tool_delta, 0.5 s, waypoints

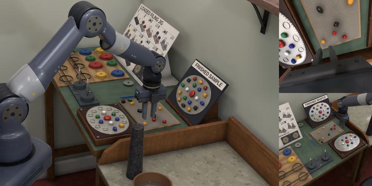R 96 908 1540, -1 100 0, 92 1 39, 24. Camera 972, 3 47 88, 100 -7 0

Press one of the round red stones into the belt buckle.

R511578526499500500500
